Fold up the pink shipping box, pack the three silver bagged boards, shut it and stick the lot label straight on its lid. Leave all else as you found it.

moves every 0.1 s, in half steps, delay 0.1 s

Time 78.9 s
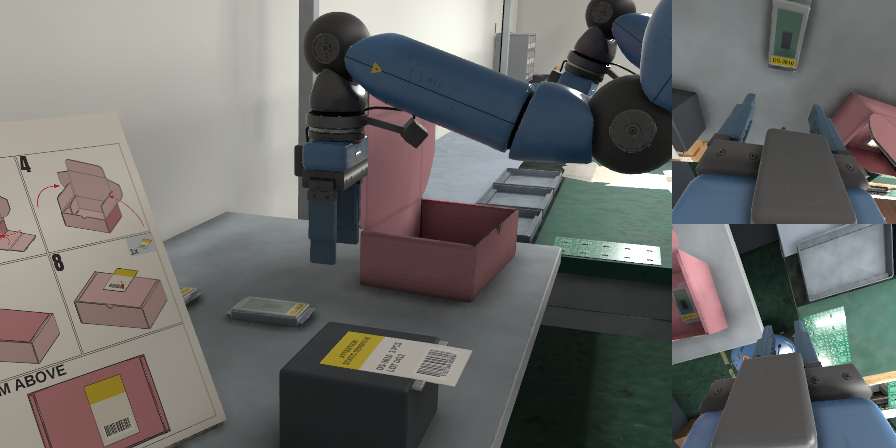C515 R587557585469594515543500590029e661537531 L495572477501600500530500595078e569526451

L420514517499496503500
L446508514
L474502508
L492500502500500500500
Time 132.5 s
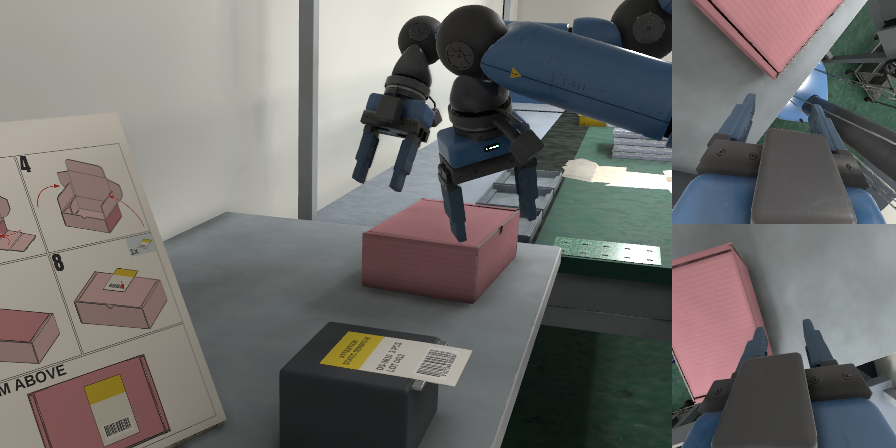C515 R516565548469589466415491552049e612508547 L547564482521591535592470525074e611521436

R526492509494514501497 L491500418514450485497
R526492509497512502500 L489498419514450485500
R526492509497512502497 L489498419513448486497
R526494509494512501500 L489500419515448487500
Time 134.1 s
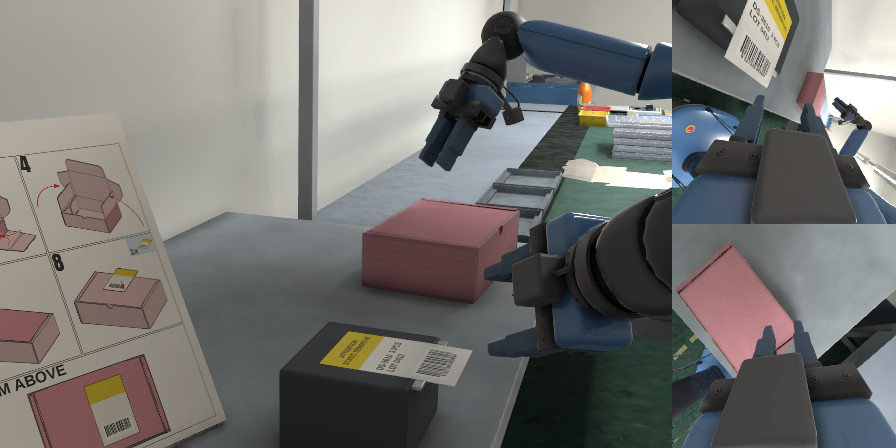C515 R538558557452581468442498582025e640519542 L535565407460545580493412546050e601519421

R515496506497508502497 L491510448537484484497
R512496505498506501500 L494508460537488484500
R510498506497504499497 L495506466532490487497
R506498503 L497504479520492491500
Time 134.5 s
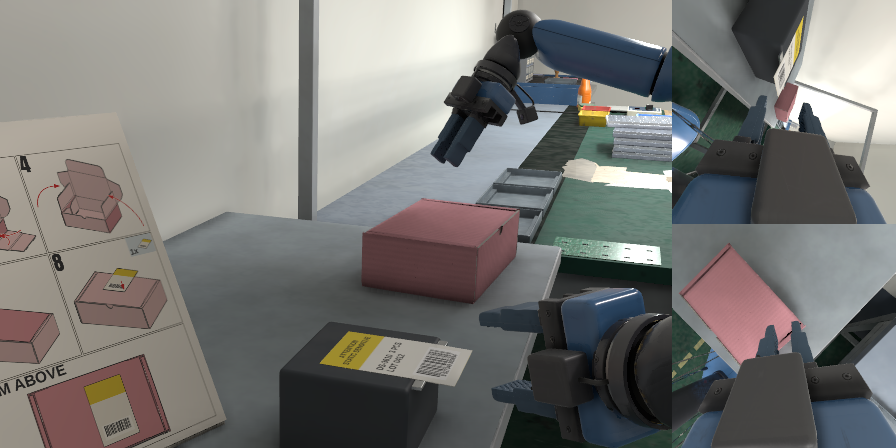C515 R542557558449580469447499585019e643520541 L533567394454525585478404517044e593513404

R503500501498502501497 L499502489510496494497
hold
R501500502500500500497 L500500500499500498497
hold
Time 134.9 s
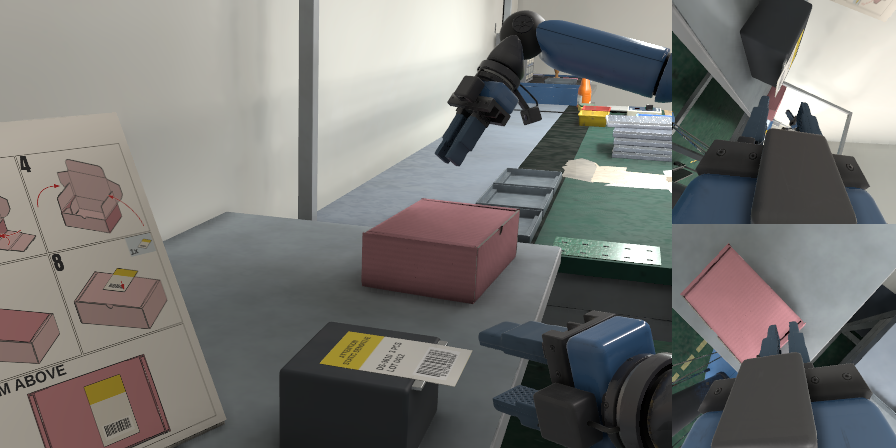C515 R542557558448580469448500586013e643520541 L532568392453521586474404509038e592512401

R500500500500500500497 L500500500500500500497
hold
R500498500500500500497 L500500500500500500497
hold
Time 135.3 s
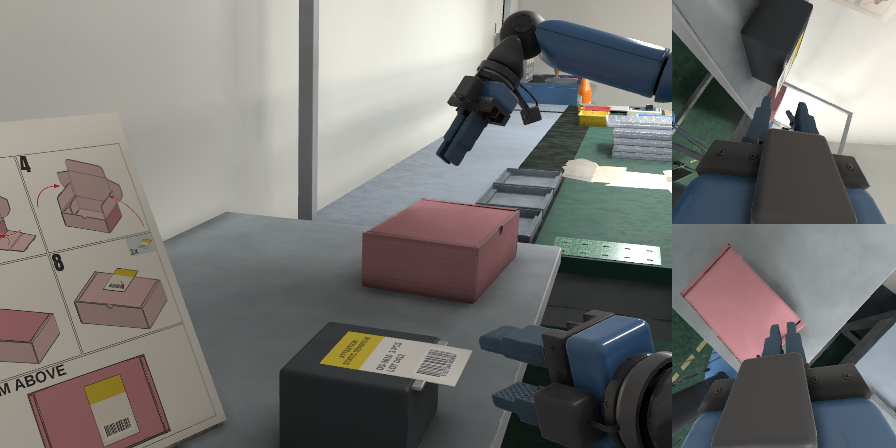C515 R542557558449580469448500585005e643520541 L532568392453521586474404509032e592512401

R500500500500500500497 L501500502500500500497
L491510517
L476526543500502500496
L471526551
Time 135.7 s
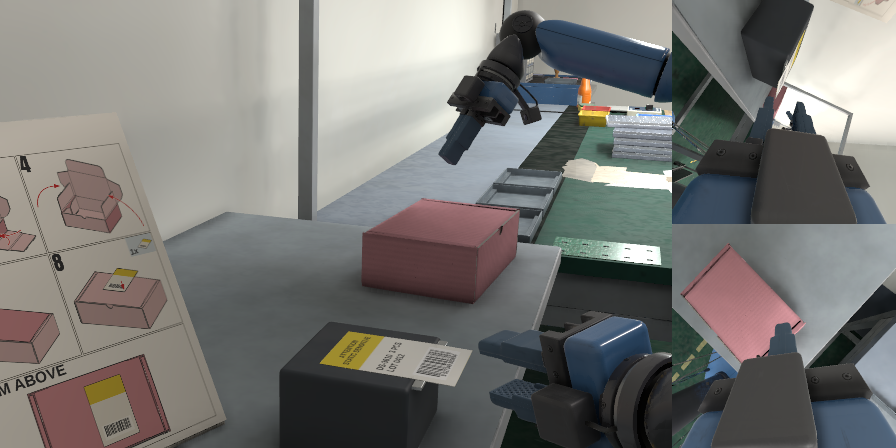C515 R542557558449580469448500585000e643520541 L531569395453521586474404509025e591512402

L477514541500500500496
L483506530
L486504528
L490502519
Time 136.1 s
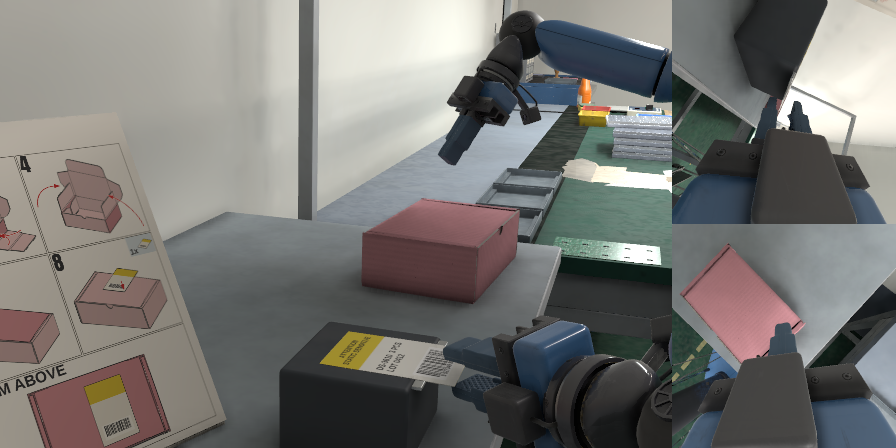C515 R542557558449580469448500585000e643520541 L526573404454521586474404509022e590514407

L498500508
hold
L500500500500500500478
hold
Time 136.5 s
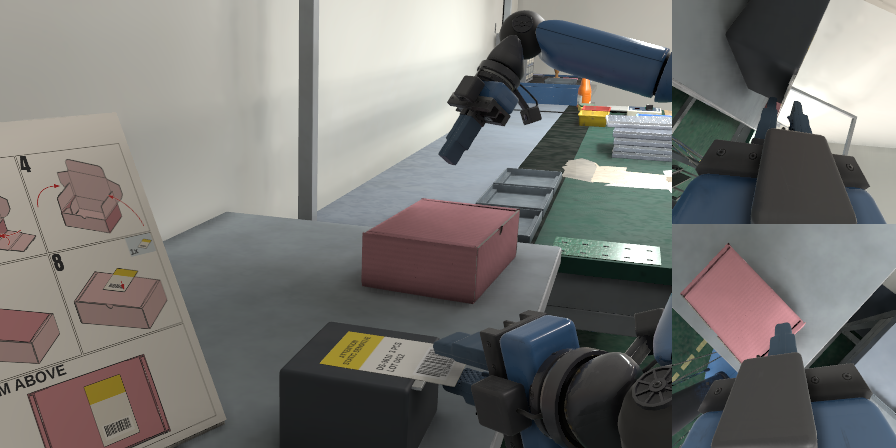C515 R542557558449580469448500585000e643520541 L525573406454521586474404509022e590514408

hold
hold
hold
hold
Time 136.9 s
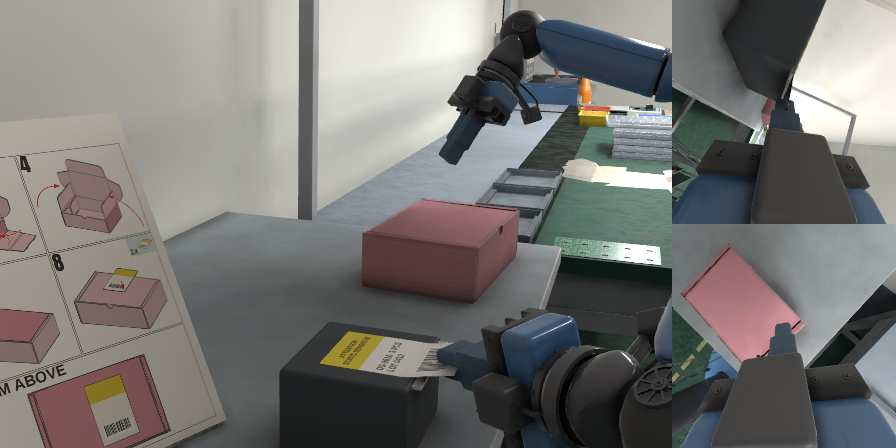C515 R542557558448580469448500585000e643520541 L525572406453520586475404509000e590514408

hold
L500502500
L502490499498500497500
L503470498
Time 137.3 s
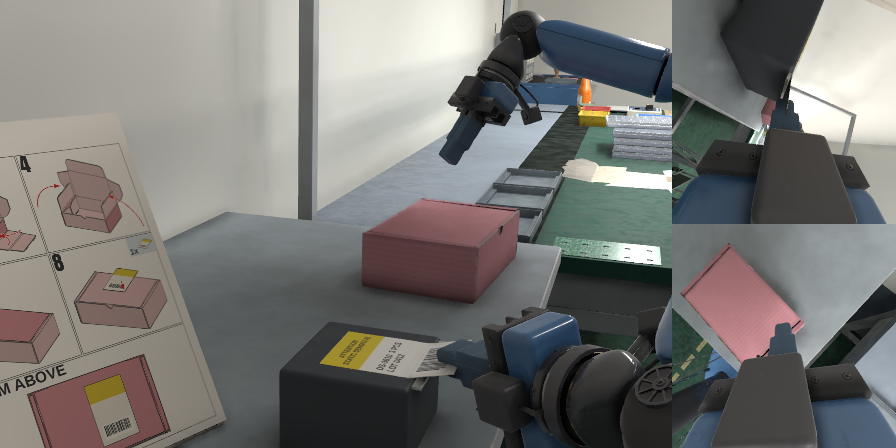C515 R542557558449580469448500585000e643520541 L525571406453520586475404509000e591515409

L505450497
L508440498
L506440499
L504456500
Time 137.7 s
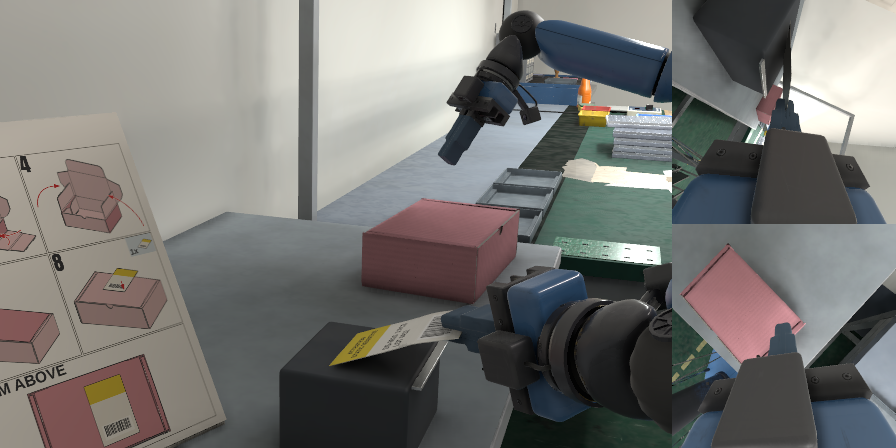C515 R542557558449580469448500585000e643520541 L526561405453521586474404510000e596517415

hold
hold
hold
L499496507
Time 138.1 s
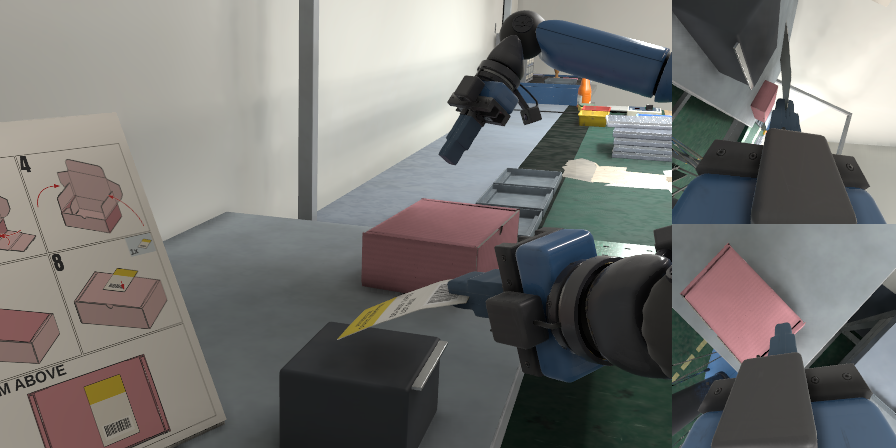C515 R542557558449580469448500585000e643520541 L526557405454521586474404510000e597518416

L493486545
L489478587501502502500
L488474605
L487472606501500502500
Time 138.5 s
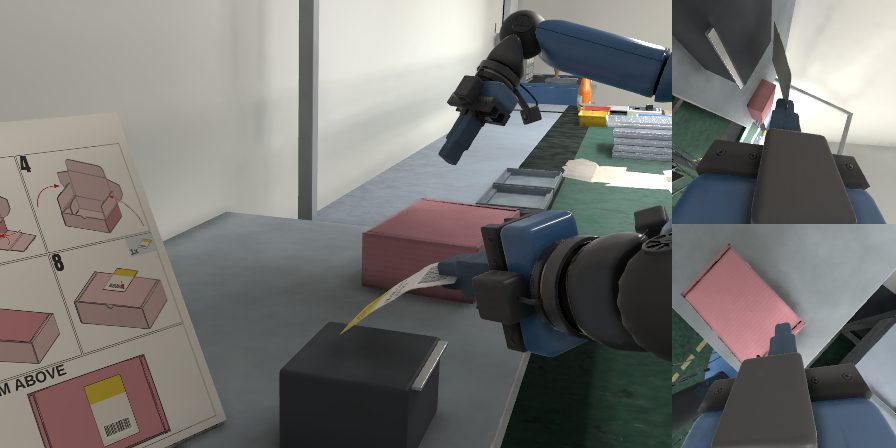C515 R542557558449580469448500585000e643520541 L524554418454521587475404510000e603520427

L486472605502500503500
L486472602502502503500
L486474602
L486474605
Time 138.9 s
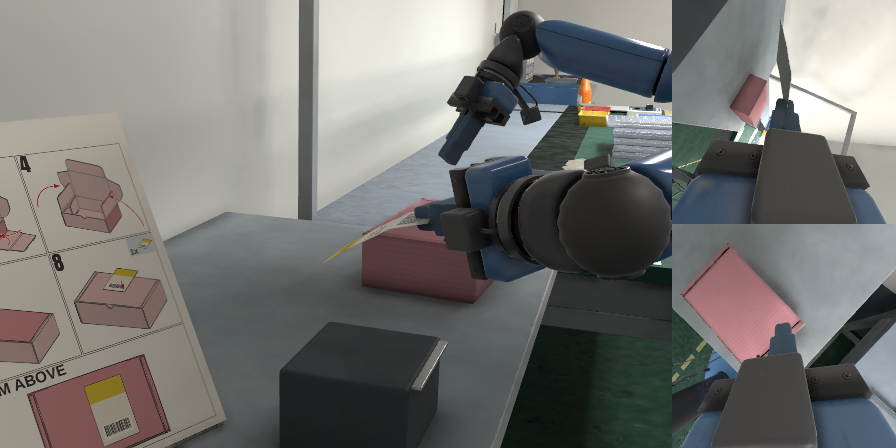C515 R542557558449580469448500585000e643520541 L521547442455520587476403510000e613521437

L487474604502502503500
L492478603
L501486603
L512496599502500503500
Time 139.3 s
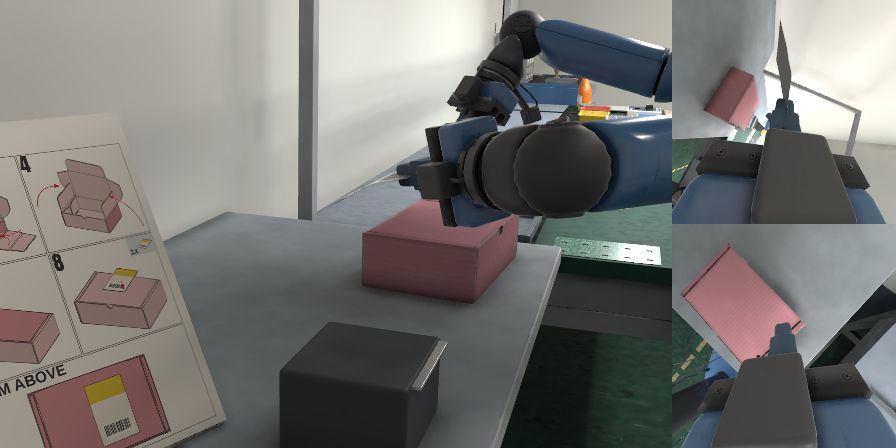C515 R542557558449580469448500585000e643520541 L519542465456519588478403509000e621520439

L524510595
L534520593502500503500
L543526593
L549532592501502502500
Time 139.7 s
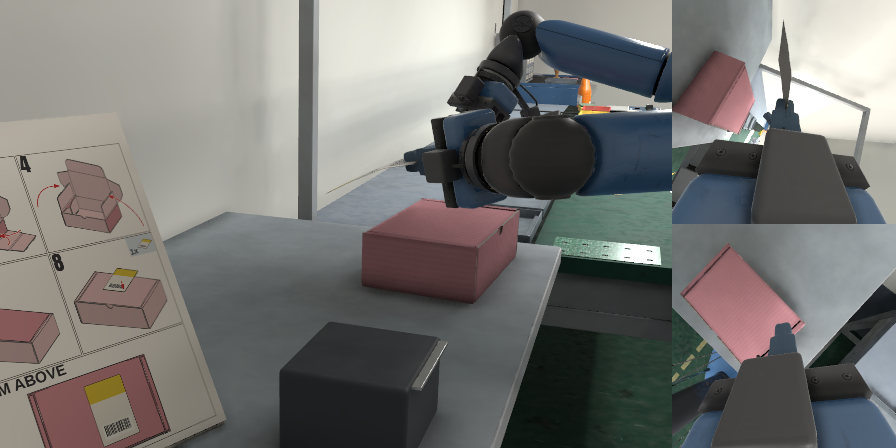C515 R542557558449580469448500585000e643520541 L525545487455517588480402508000e631519436

L553534590500502504500
L556532588
L560532586501502502500
L561532583502504503500
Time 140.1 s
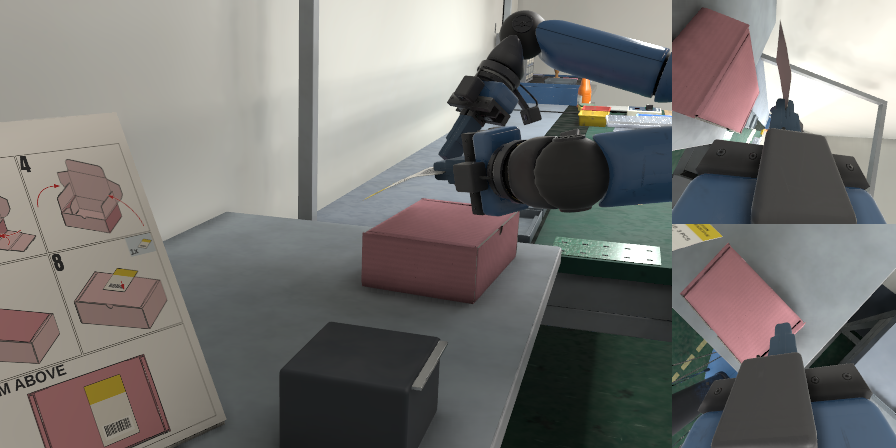C515 R542557558449580469448500585000e643520541 L537552507456515588482402508000e633518427

L559532577502504503500
L553528569501504502500
L535520547
L517512522
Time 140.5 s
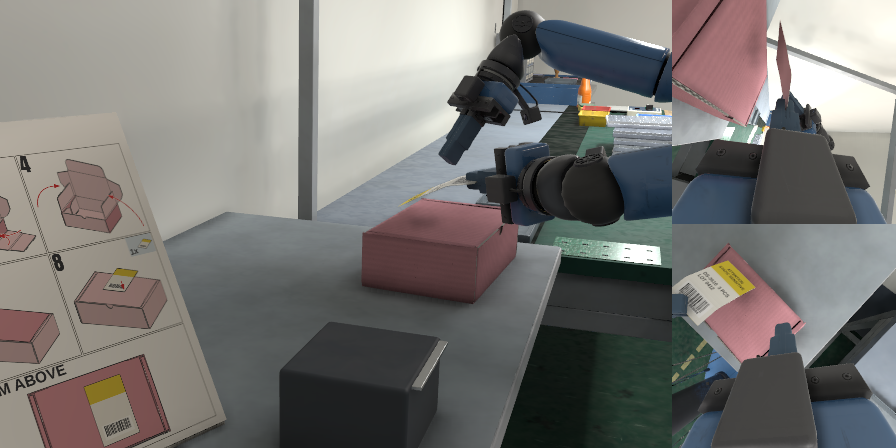C515 R542557558449580469448500585000e643520541 L549558523458513590484402507000e628518421

L507506508
hold
hold
hold
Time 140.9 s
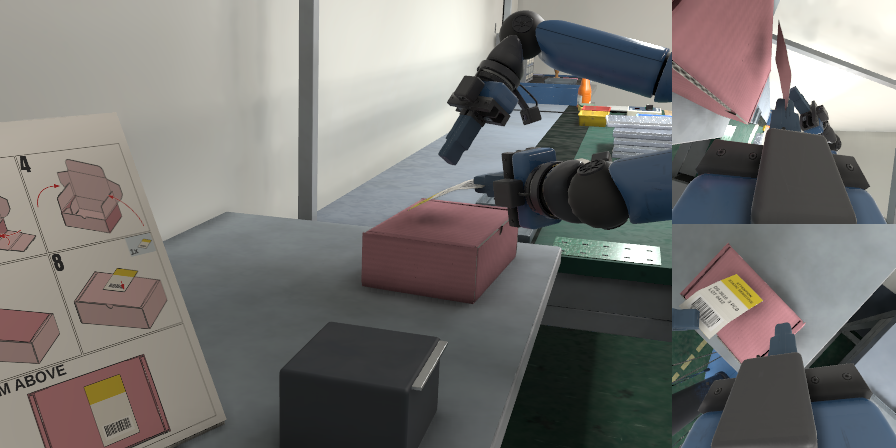C515 R542557558449580469448500585000e643520541 L550559524458513590484402507000e627518421

R490504478 L500516504
R477508455 L501532506500502500500
R473510449 L502536503
R471510449 L502534499
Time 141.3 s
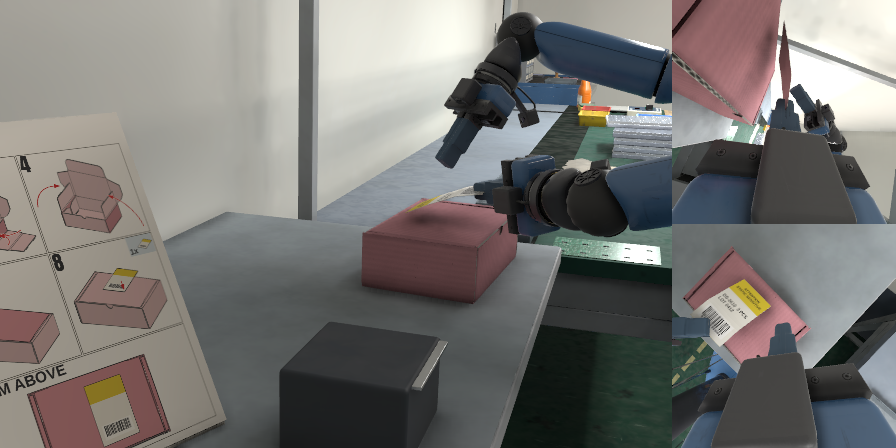C515 R539558552449580469448500585000e642520540 L550563525459513590484402507000e625519423

R473510449 L503532498
R473512449 L503528498
R475524448 L503516501
R478536448
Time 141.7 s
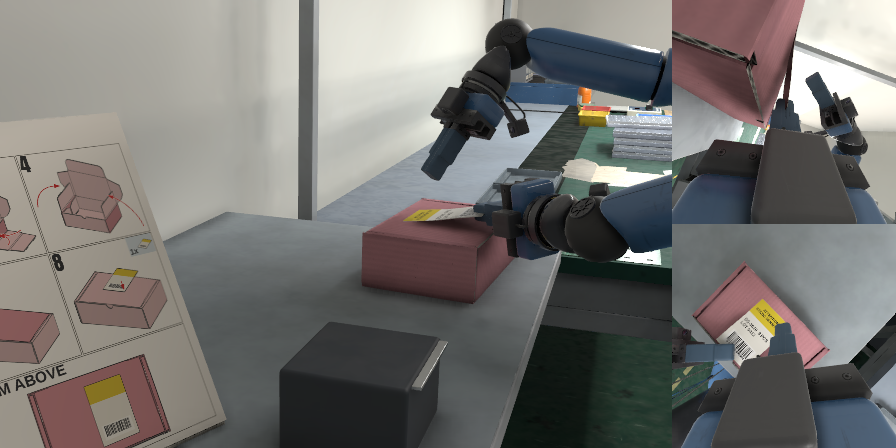C515 R533561540449580469448500585000e640519538 L551570525459513590484402507000e623520425

R486536467 L500500500
R495530487
R500528496
R502528499
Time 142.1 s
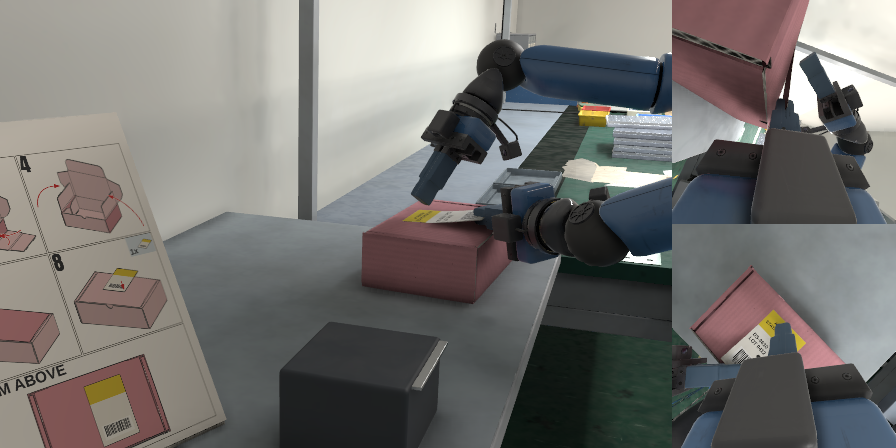C515 R530569534449580469448500586000e639519538 L551570525459513590484402507000e623520425

R501516502
hold
R501506502502502499500
hold
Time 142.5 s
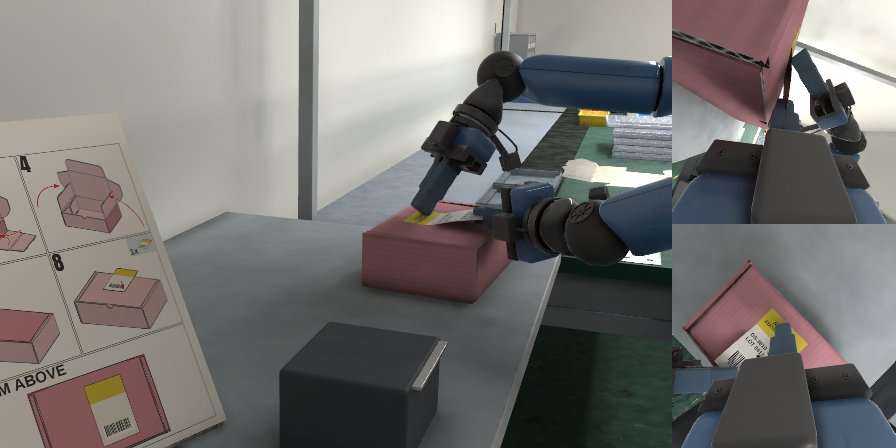C515 R530571534448580469448500586000e639519537 L551570525459513590484402507000e623520425

hold
L500500500500500500510
L500498500500500500507
R501504502 L500496500
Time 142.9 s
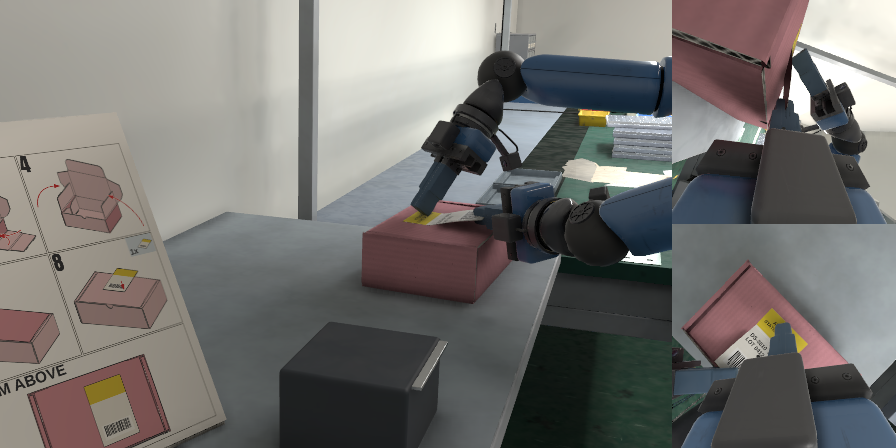C515 R530571534448580469449500586000e639519537 L551570525459513590484402507000e623520425

L501496497500500500506
L504496491
L510494481499500498500
L514492472498500497500
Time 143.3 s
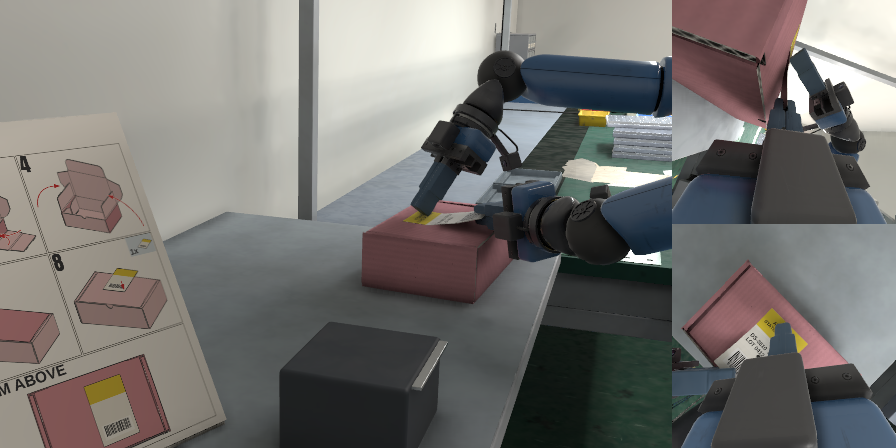C515 R530571534448580469449500586000e639519537 L552569524459513590484402507007e625519423

L518494462498500497500
L519502464496500493500
L521516472495500487500
L522532483491500480500
